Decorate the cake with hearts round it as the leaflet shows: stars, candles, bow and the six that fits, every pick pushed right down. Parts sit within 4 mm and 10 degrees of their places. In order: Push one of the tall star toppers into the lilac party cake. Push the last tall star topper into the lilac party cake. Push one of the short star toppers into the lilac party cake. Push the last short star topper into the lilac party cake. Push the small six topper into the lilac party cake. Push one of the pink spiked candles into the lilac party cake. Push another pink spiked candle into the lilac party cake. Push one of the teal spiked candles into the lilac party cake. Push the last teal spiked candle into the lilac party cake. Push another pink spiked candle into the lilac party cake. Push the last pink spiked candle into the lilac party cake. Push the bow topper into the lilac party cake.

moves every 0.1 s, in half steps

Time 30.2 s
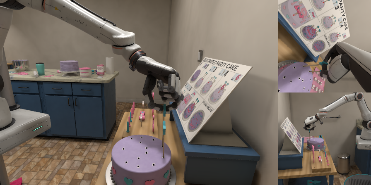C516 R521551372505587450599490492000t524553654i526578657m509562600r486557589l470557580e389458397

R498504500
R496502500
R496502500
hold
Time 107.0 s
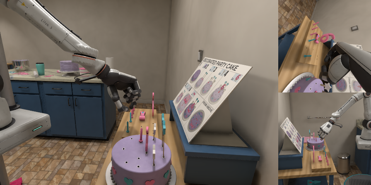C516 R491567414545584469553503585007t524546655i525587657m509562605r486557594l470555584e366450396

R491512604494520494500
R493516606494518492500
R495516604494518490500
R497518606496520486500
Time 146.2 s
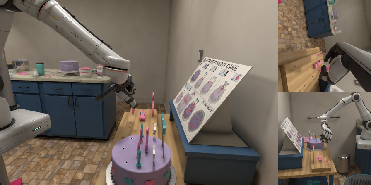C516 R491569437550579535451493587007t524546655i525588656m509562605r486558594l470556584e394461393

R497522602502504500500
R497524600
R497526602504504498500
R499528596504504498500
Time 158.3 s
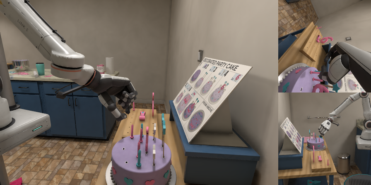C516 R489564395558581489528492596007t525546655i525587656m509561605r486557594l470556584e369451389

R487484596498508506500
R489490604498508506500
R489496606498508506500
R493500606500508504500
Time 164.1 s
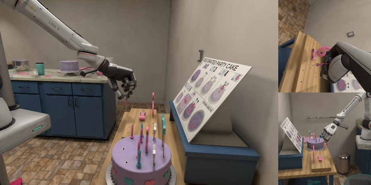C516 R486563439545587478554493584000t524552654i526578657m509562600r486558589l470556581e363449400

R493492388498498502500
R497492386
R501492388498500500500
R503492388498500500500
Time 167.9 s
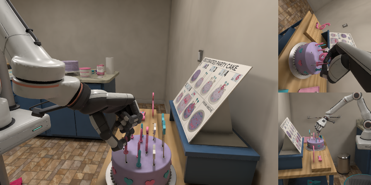C516 R493568351552585488540488591000t524552654i526578657m509562600r486558589l470556581e380457374

R504504502
R504502502
R502502502
R498504500
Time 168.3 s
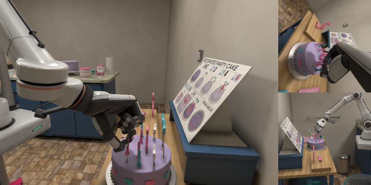C516 R494569351552585488540489591000t524552654i526578657m509562600r486558589l470556581e381457374

R494504500
R494502500
R494500500
R496500500
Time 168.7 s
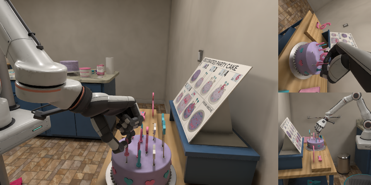C516 R493569351552585488540488591000t524552654i526578657m509562600r486558589l470556581e381457373

hold
hold
R498504500502500498500
R498510498
R498514498502498498500
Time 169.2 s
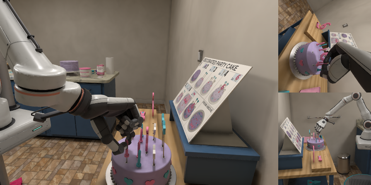C516 R493571351552584489540487591000t524552654i526578657m509562600r486558589l470556581e382458373

R498514500
R498512502
R498512502
R498510500
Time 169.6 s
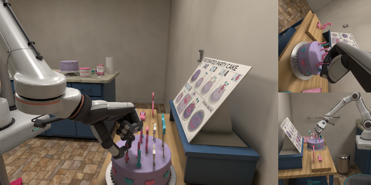C516 R493574351553584489539487591000t524552654i526578657m509562600r486558589l470556581e383459371

R496508500
R496504500t500501500i500499500
R498502500t500499500i500501500
Rt500498500i500502500
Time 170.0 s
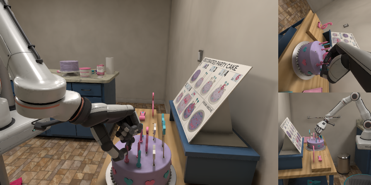C516 R493575351553584489539487591000t524552654i526578657m509562600r486558589l470556581e384460371

Rt500497500
Rt500497500i499503500
Rt500495500i499507500m500500502r500500502l500500502
Rt500498500m500500503r500500503
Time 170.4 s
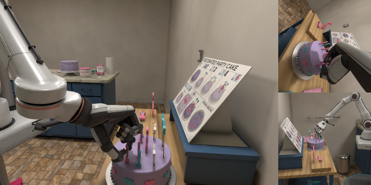C516 R493576351553584489539487591002t524548654i525583657m509561601r486558589l470556581e384460371

Rm499500503r500500503l500500503
R496496502m499500503r500500503
hold
R496494502
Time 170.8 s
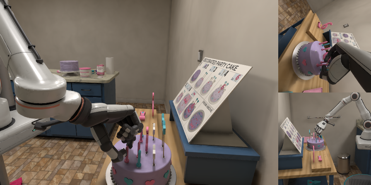C516 R493575351553584489539487591005t524547654i525587657m509561605r486558593l470556584e384459371

R496494500l501500501
R492488502
R488482504t501496500i500502499
R482468508t500491500i499508499
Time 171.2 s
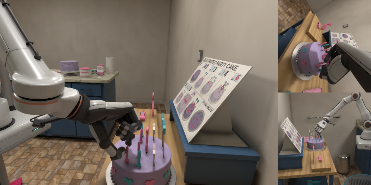C516 R492573352553584489539487591006t524547654i525587657m509561605r486558594l470556585e382458372

R476458513t499486502i498513500
R477454529500498500500t496484509i497516509
R483458546498494500500t496486516i497516519
R490466572498492500500t499486517i499511517
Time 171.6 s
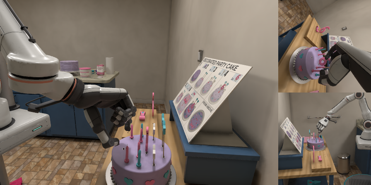C516 R488565357553584490538487591031t522530661i522604663m509561605r486558594l470556585e374454378

R494472590498492500500t503485512i500514510
R499480602498492500500t501482506i500517504
R501488606498490500500t501485502i500514501
R505496604498490500500t502491500
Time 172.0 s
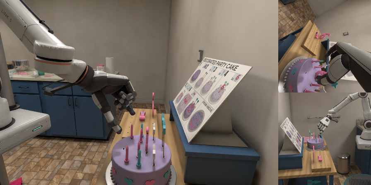C516 R488560380554584491532490594066t522507677i521627678m509561605r486558594l470556585e368451386

R507502604498490498500t500497500
R509508604498490498500t498499500i500501500
R511512602498490498500
R511518602500488498500
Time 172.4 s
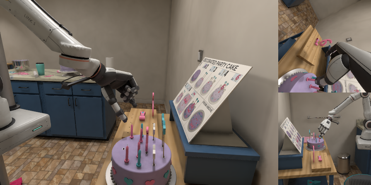C516 R490562403554584492526493596071t522503677i521630678m509561605r486558594l470556585e368450391

R513524602500488498500
R515526602500490498500
R515530600500490498500
R515532596500490496500
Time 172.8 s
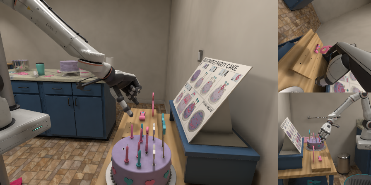C516 R494568425555583495518494598071t521503677i521630678m509561605r486558594l470556585e375452395

R514536594500488496500
R516538594498488498500
R516542594498490498500
R516542588500490496500
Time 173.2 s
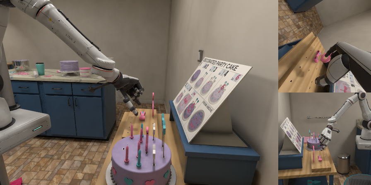C516 R498575444556583496512497599071t521503677i521630678m509561605r486558594l470556585e385456402

R514542578502490496500
R514536562502492498500
R511528542500494498500
R507522528
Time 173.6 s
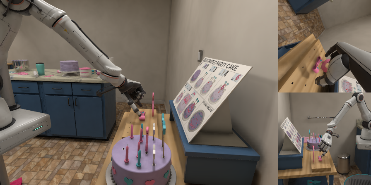C516 R501584461557582499505498600071t521503677i521630678m509561605r486558594l470556585e393462408

R504518518502498498500
R502512508
R502506502
R500502500
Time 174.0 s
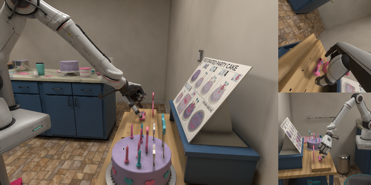C516 R502588464557582500505497600071t521503677i521630678m509561605r486558594l470556585e396464410

hold
hold
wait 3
R498498496
hold
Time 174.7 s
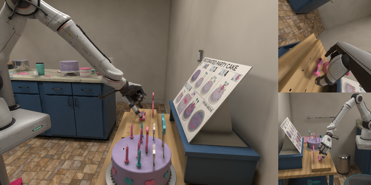C516 R503588464557582500505497600071t521503677i521630678m509561605r486558594l470556585e396464410

hold
hold
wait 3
R500508500
R504518500498502498500
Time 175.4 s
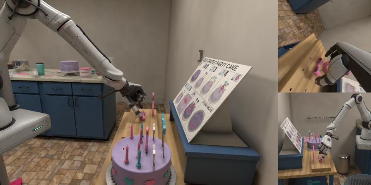C516 R503588463557582500505497600071t521503677i521630678m509561605r486558594l470556585e397464410

R506524498
R504522498t500502500i500497500
R502516498t500504500i500495500
R502508500i500495500
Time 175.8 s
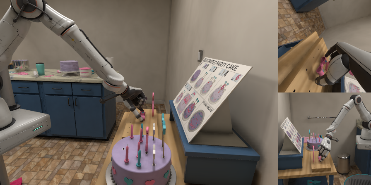C516 R504594463558582498505498600069t521504677i522628678m509561605r486558594l470556585e400467411

R500502500t500504500i500495500
Rt500504500i500495500
Rt500504500i500495500
Rt500504500i500495500
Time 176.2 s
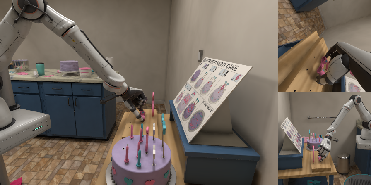C516 R505595463558581498505498600060t521510677i522620678m509561605r486558594l470556585e400467411

Rt500504500i500495500
Rt500504500i500499500
Rt500504500i500501500
Rt500501500i500497500
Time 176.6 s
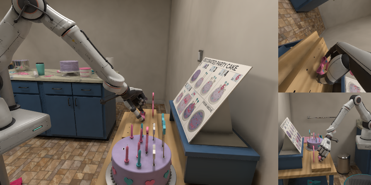C516 R505594463558581499505498600055t521513677i521619678m509561605r486558594l470556585e400467411

Rt500503500i500493500m500500497r500500497l500500497
Rm500500495r500500496l500500496
Rt500504500r500500496
Rm500500495r500500496l501501496
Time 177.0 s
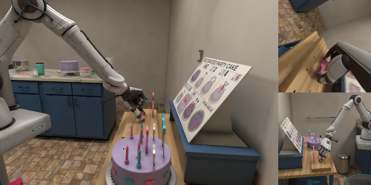C516 R505594464558581499505498600055t521513677i521617678m509562600r486557589l470556581e400467411

R498496498m501500496r500500496
R498488498m501500496r500501496l500501497
R498476498m500501497l500501498
R498468498r499501498l500501498
